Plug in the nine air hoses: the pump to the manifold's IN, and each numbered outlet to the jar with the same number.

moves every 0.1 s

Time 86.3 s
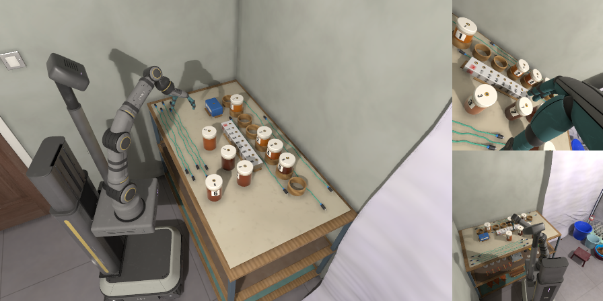C547 R447710518500600500600500508081t513490603i518589604m503590605e390699451

R501500499
Rt504503501i501503499m500501500
Rt524517502i503513494m500509499
Rt545546492i507523486m501524492
Rt543570475i509528479m501535482
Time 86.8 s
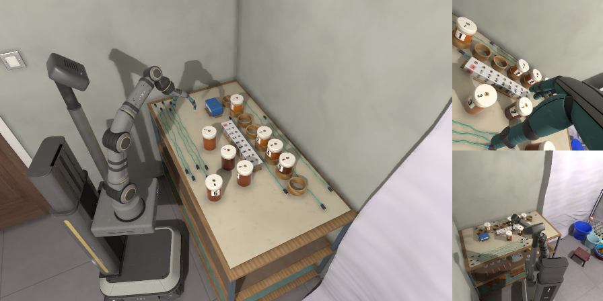C547 R447710518500600500600500508081t535504605i521600599m503599604e390699451

Rt526566469i508520483m501532479
Rt505545475i505514485m501521483
Rt497523485
Rt496510494
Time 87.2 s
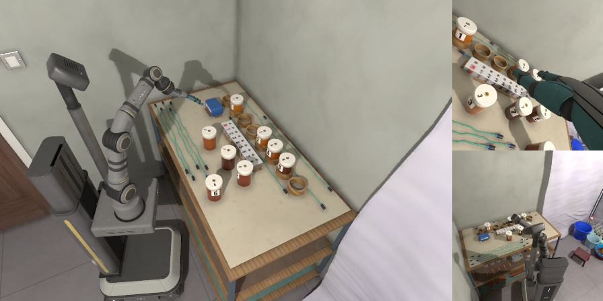C547 R447711518500600500600500508046t561569575i528622580m505632582e390699451

Rt496505498
R504505500501499499500i500496505m500495506
R510513501501497497500t498501500i499491510m500490511
R518525503502494495500m500490510
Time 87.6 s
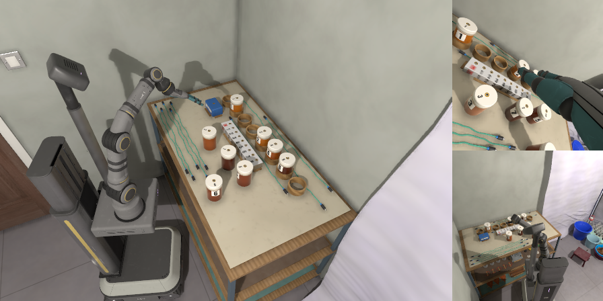C547 R448712519501600500600499509038t558573573i528619583m505628587e390699450

R525536505503491493500i499492507m500489510
R528543506504490492500i499490508m500485511
R528545507504489491500i498487509m500494505
R525540506504490492500i499494504m500492505
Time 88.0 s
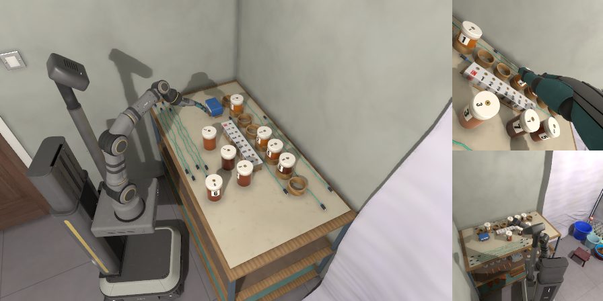C547 R457726521510599504598489519024t558574573i527607594m505613599e388698445

R520534506504491493500i499493504m500494503
R514524504503494495500t499501500i499496502
Rt498502499i498488505m500485507
R503504500t501500500i500499500m500499501
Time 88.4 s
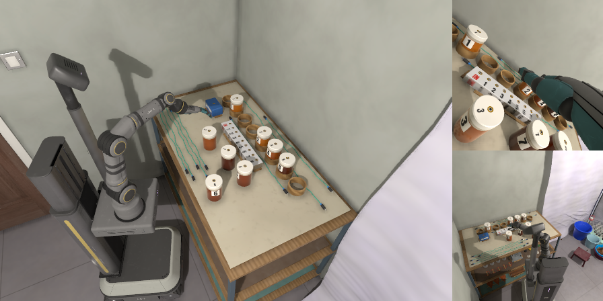C547 R463735523516598509595482527016t557574573i525599598m505606603e388697444

R501500499501500500500t501499500
Rt501499500i501505498
hold
B501497501
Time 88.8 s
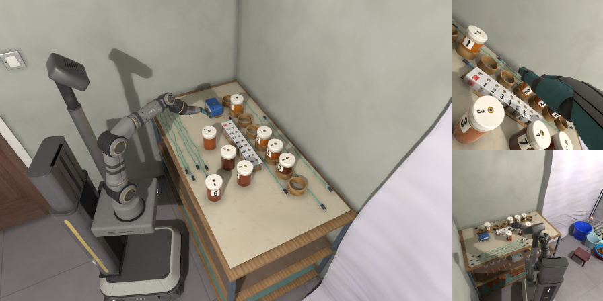C547 R463736523516598509595482527018t558574573i526600597m505607603e388697444

B504491505
B508481511
B512471517
B516462522
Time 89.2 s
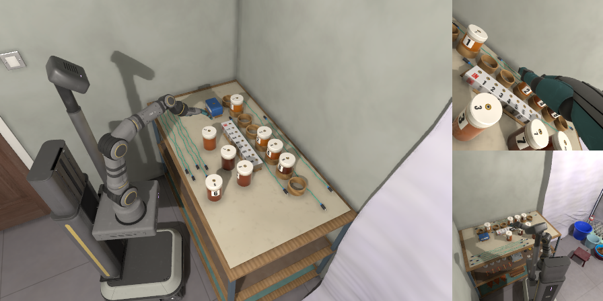C547 R464736520516598510594482529018t558574573i526601597m505607603e391697438

B520454527
B523447531
B526441534
B528436537
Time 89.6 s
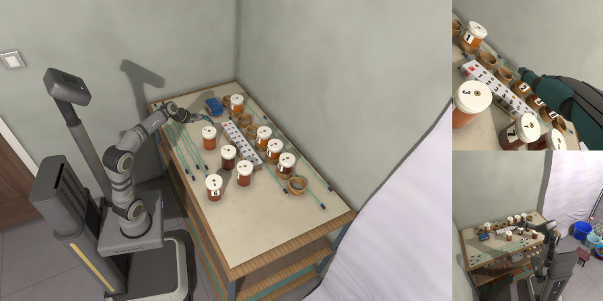C547 R467735508515598511591482537018t558574573i526601597m505607603e401697421

B530433539
B530431540
B530431540
B530433540
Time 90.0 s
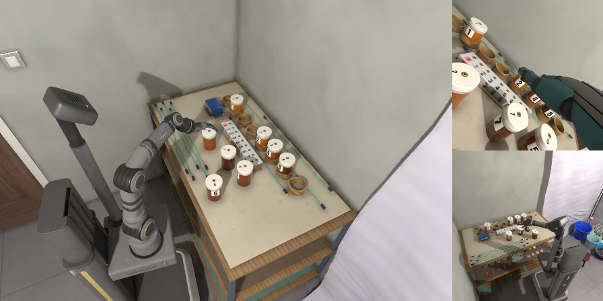C547 R473736493514598513587482547018t558574573i526601597m505607603e416697399

B529436538
B527440535
B524445532
B520452528
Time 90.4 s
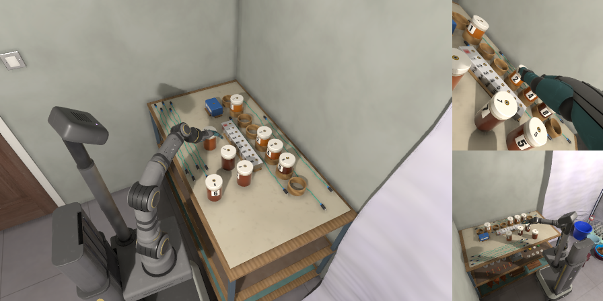C547 R480735480512598514582482555018t558574573i526601597m505607603e432697381

B517460524
B513469518
B509478513
B505488507
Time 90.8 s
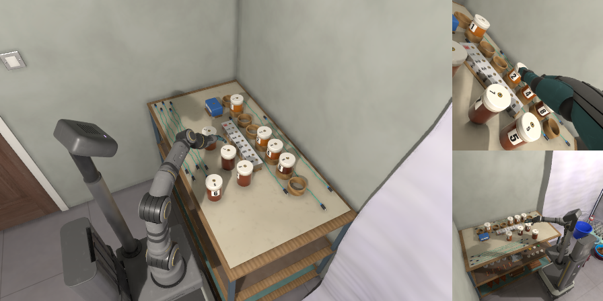C547 R484735473511598515579482559018t558574573i526601597m505607603e442697372

hold
hold
hold
hold
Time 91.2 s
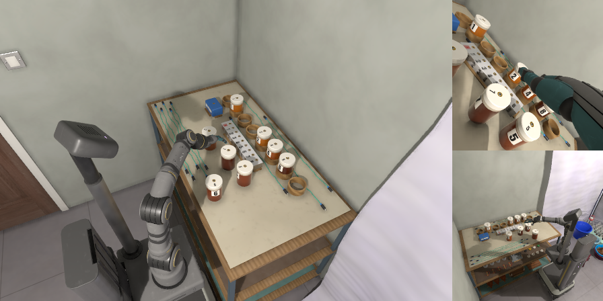C547 R484736473511598515578482560018t558574573i526601597m505607603e443697371

hold
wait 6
R517501488500504500500
R533503478501507499500
R547505468501510499500
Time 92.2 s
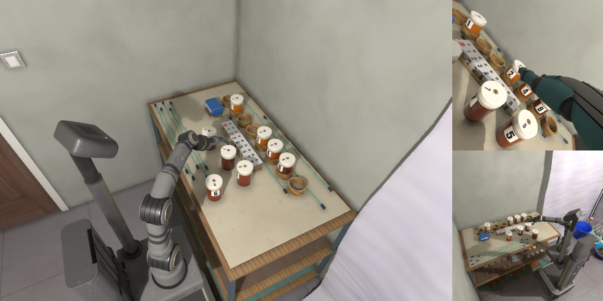C547 R488736470512598514580482557018t558574573i526600597m505607603e443697370

R550506467501511499500e505499487
R549505467501511499500
R550506467501511499500
R555507464501512499500
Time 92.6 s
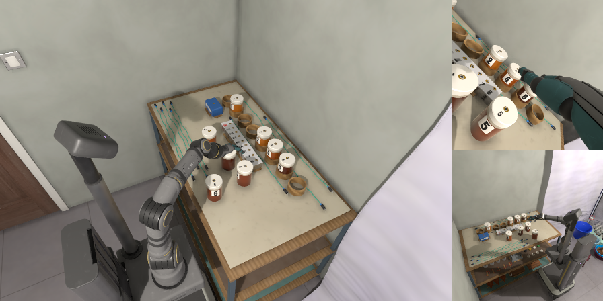C547 R504738459515598514586480546018t558574573i526600597m505607603e444697366

R552506465501511499500
R549505467501511498500
R548508469501510498500
R543522482503502495500
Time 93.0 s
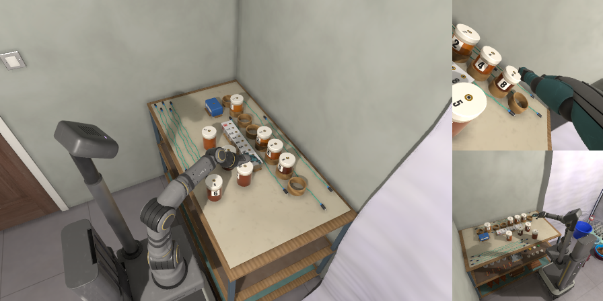C547 R522740447518597513591478534018t558574573i526600597m505607603e445697365

R536539497505493492500
R530552507507487489500
R526556510509485489500
R520553509508486491500
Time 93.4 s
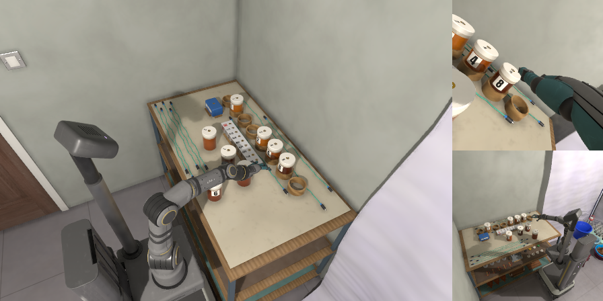C547 R534755448527594522584466541018t558574573i526600597m505607603e447698372

R514547507507487493500
R509534505505491495500
R506523503504494496500
R504512501
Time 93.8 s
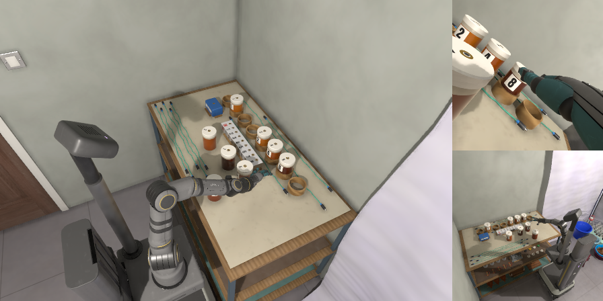C547 R538769450530590532576457549018t558574573i526600597m505607603e444702387

hold
hold
hold
R507505504
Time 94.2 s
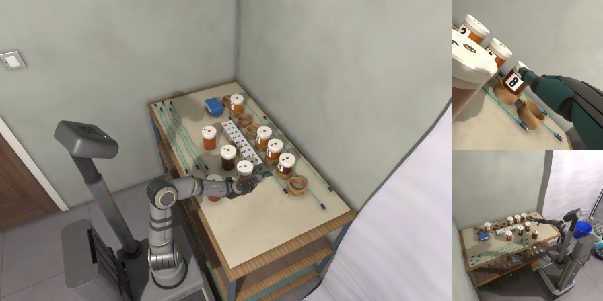C547 R538770451530589533575456549018t558574573i526600597m505607603e444703390

R514512509
R524521515
R529528519
R530534520
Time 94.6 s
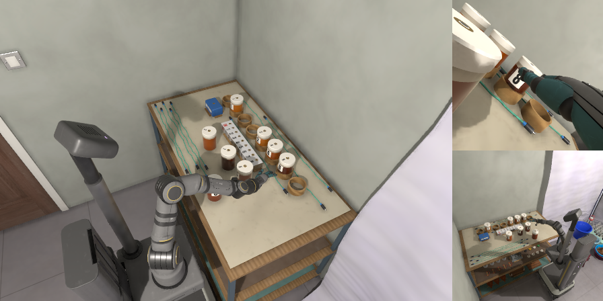C547 R546777456530590533575457549018t558574573i526600597m505607603e448709398

R528538519
R522537515
R517533512
R512526508
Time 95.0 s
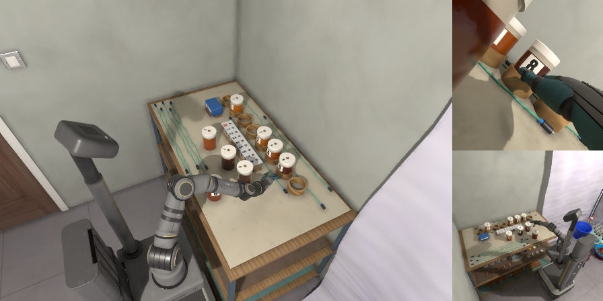C547 R553790461530590533575457549018t558574573i526600597m505607603e456720409

R509518505
R505510503
hold
hold
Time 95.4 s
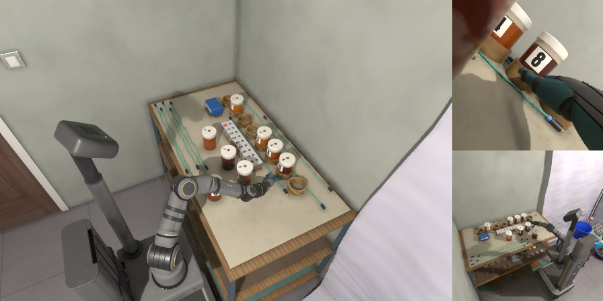C547 R555794463530589533575456549018t558574573i526600597m505607603e458725412

hold
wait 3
R501498499
hold
hold
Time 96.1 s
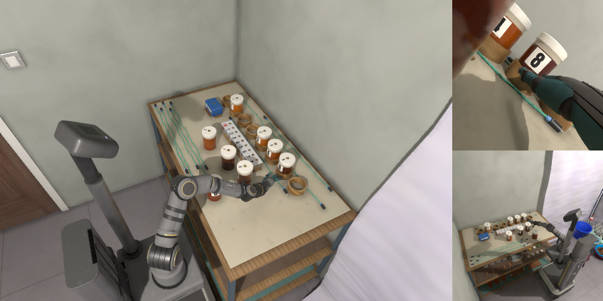C547 R555793462530589533575456549018t558574573i526600597m505607603e458725412

hold
R493503494
R486507490
R482512488e484503507
R486514490
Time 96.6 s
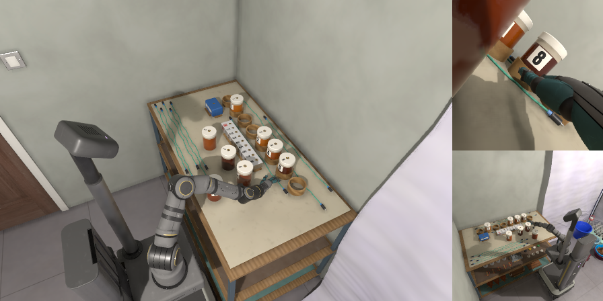C547 R551795460530589533575456549018t558574573i526600597m505607603e455724412

R492513494
R497510497
R500507499
R500506500
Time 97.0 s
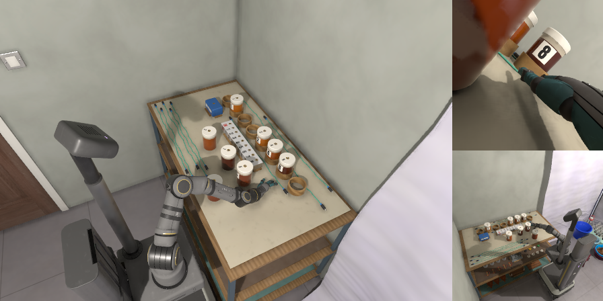C547 R549799459530589533575456549018t558574573i526600597m505608603e453727415

hold
Rm500498501
hold
R501501499m500496502
hold
R501500499m500495502
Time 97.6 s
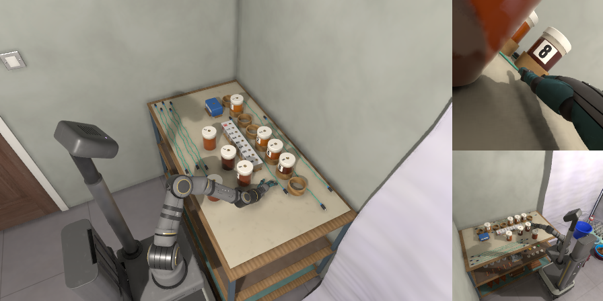C547 R549800459531589533575456549019t558574573i526600597m505609602e453727415

R501494500
R503488501m500495502
R511490505m500495502
R519497510m500500501
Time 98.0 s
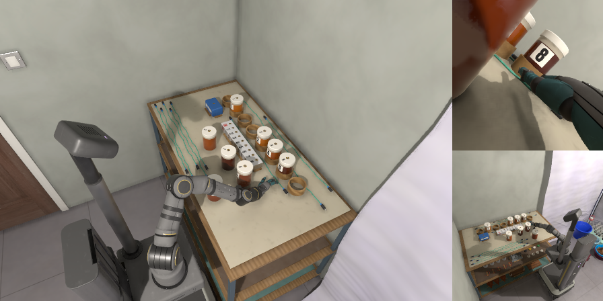C547 R551797460530589533575456549016t558574573i526600597m505604604e454725414

R518506509m500502500
R511508505m500503499
R503507501
R501507500
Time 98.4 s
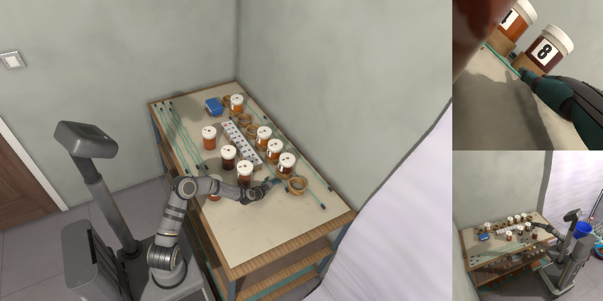C547 R554799462531589533575456549018t558574573i526600597m505608602e458728414

hold
hold
R501504500
Rm499497502
Rm499496502
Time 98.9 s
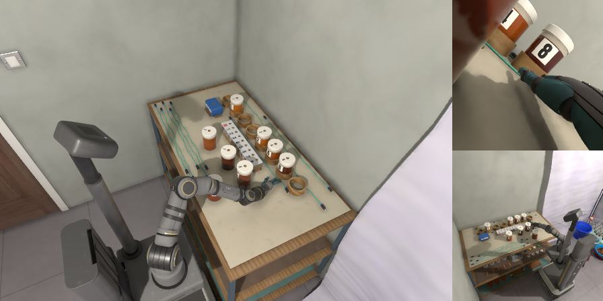C547 R554800462532589534575455549019t558574573i526600597m505610601e457729415

R500503500
R498503498m498495503
R495503496499501502500
R489503494499503502500m498494503e488497502
R483502493499507502500m499493503
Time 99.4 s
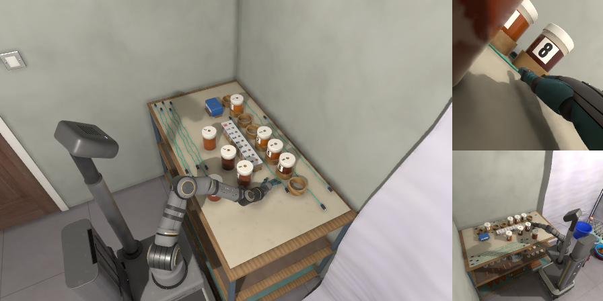C547 R553800461531589533576455548019t558574573i526600597m504610602e456729415

R479501494500511501500m499493503
R477501495500515501500m500492504
R477501494500514501500
R478501491499510501500m500492504
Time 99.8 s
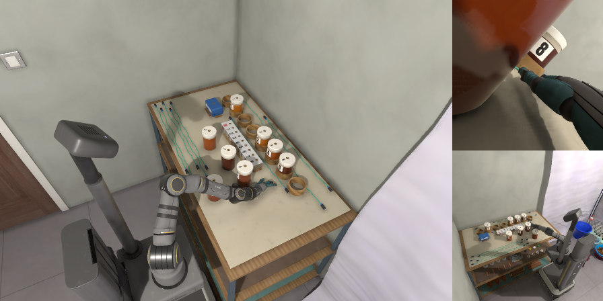C547 R546800459535589529582456536019t558574573i526600597m504609602e444729418

R482501490499506501500
R486502491m500492504
R492502494m500492504
Rm500491504
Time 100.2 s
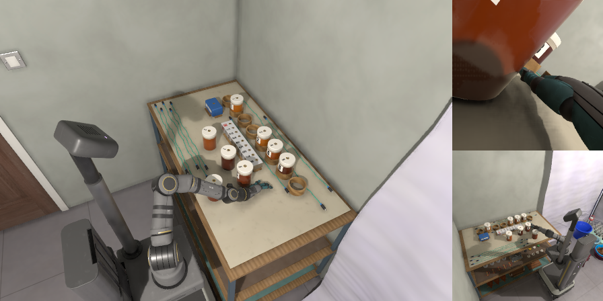C547 R541800456537589526584456532019t558574573i526600597m505609602e438729418

hold
Rm499490505
hold
R500500499m499490505
R502490499499499503500
R506481500498497505500
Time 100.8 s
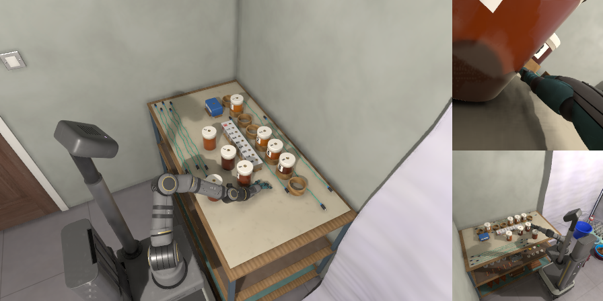C547 R541798456536590526584457533016t558574573i526600597m504604604e438728417

R512477501496495510500m499491504
R517479502494492513500m500499500
R519485501492492514500m500506497
R517485502494492511500m501508496
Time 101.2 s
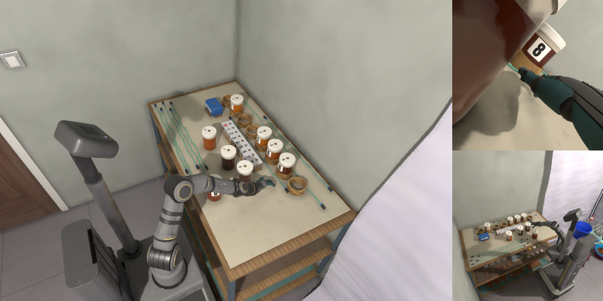C547 R545793457520596521586473543015t558574573i526600597m504602605e455714403

R515482503495493507500
R513484503496494506500e550497450
R514484502496494506500e547506455
R518489503494492510500e550518461
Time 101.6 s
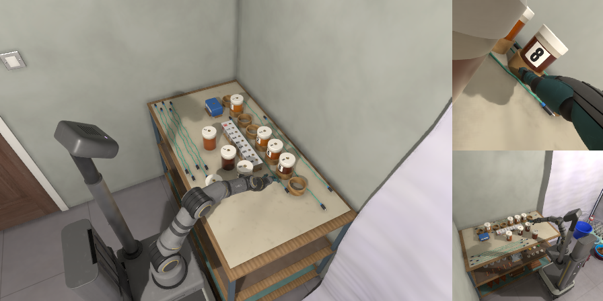C547 R550788458512598516584481550017t558574573i526600597m505607603e473711386

R522491504493490513500e550529472
R522495505492489514500e545536485
R519496504493490512500
R514497503494492509500
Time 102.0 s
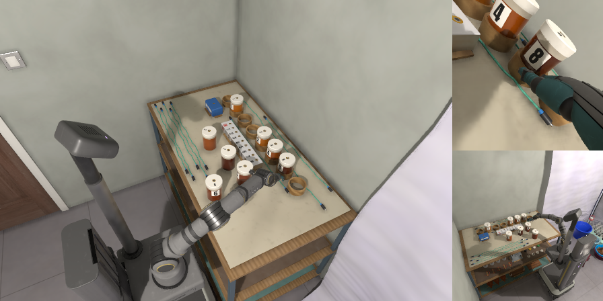C547 R557786459496600507579499561017t558574573i526600597m505607603e489722379

R510498502495495506500
R505499501497497503500
hold
hold
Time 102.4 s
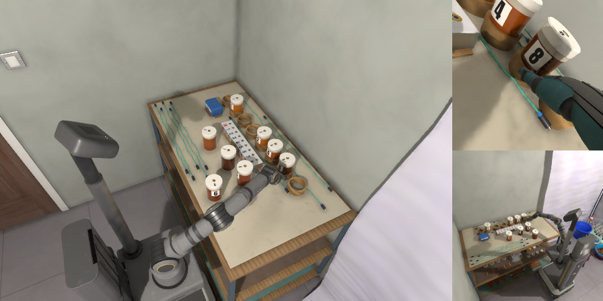C547 R558785459492600503577505564017t558574573i526600597m505607603e492728381

hold
R500507499
R500514499
R500517499
R500513500501500500500
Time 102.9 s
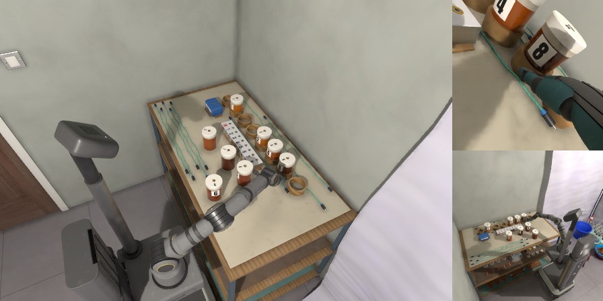C547 R558789459492600503577505564017t558574573i526600597m505607603e493728381

R500508500
R500506500
hold
hold
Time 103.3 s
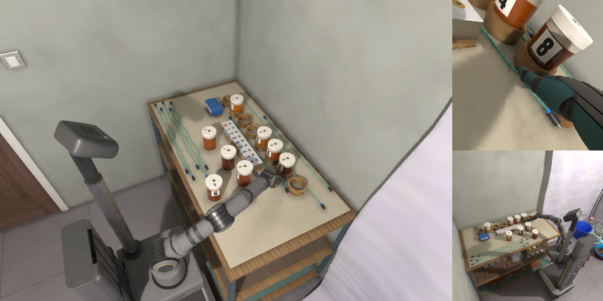C547 R558791459492600504577503564018t558574573i526600597m505607602e493728381

hold
R499501500499502501500
R498500501498505503500
R496499502497509504500
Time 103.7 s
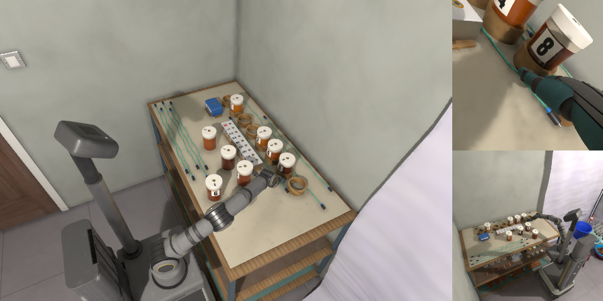C547 R558791459492600503579505561018t558574573i526600597m505608602e492728381

R494498504497513506500m499499501
R492497505498517507500
R492497506500520508500m499497502
R493497506502521508500m499495503
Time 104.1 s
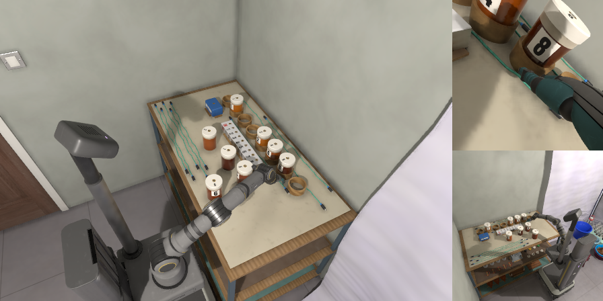C547 R555790461485599505589512544020t558574573i526600597m505611601e490728386

R493498504504520507500m499494503
R487498499506518506500m499493504
R481499492505515505500m498493504
R475500484502509503500m498493504
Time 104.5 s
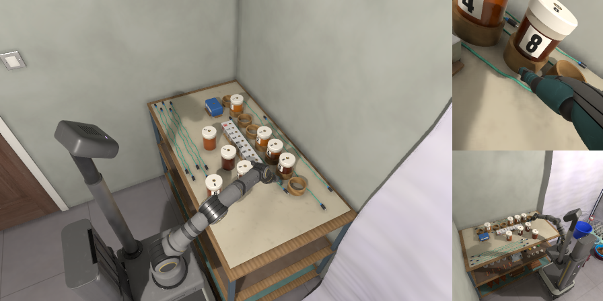C547 R551789461481597514595515526019t558574573i526600597m505609602e487724387

R473501479498501501500m498493503
R477502479494494499500m498492503
R483503482492490498500
R489503486492490498500m498493503
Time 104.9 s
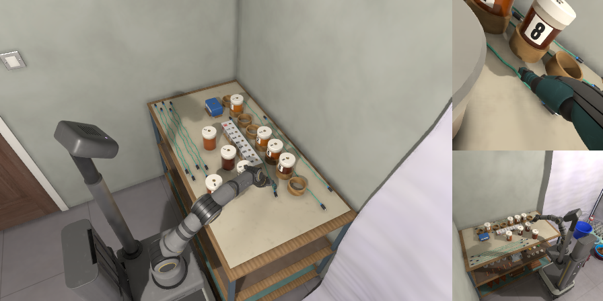C547 R544789455483598508594514531018t558574573i526600597m505607602e482716382

R492503489493491498500
R494502493
R497502496
hold
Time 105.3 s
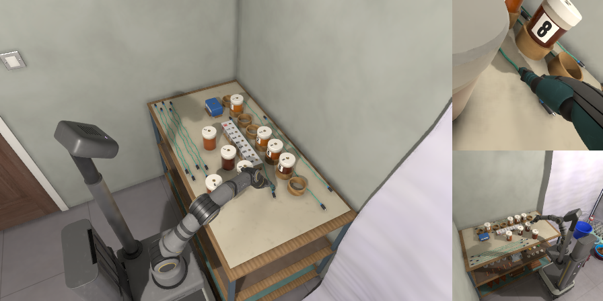C547 R542790453485599502592513536018t558574573i526600597m504607602e480714381

hold
R505491498501501501500
R513480497503503501500m499493504e505501493
R529471496509507501500
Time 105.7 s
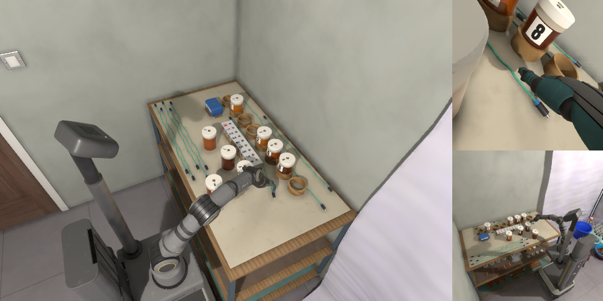C547 R544786452485599505593513535015t558574573i526600597m503601606e480714380

R543471494514511500500m501503499
R553477493517513499500m501505497
R556483492518514498500m501506497
R557491492519513497500
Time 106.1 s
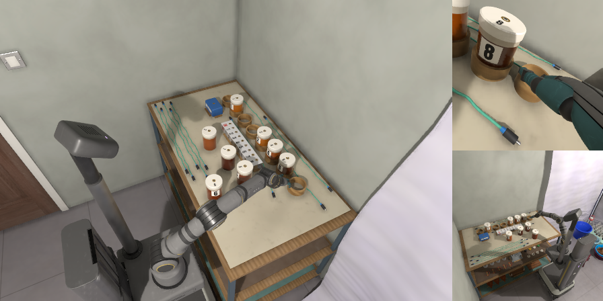C547 R562778451488596526597507522017t558574573i526600597m504606603e486718377

R557499492519513496500
R558510492519513495500
R557518493518513495500
R551522494517511495500
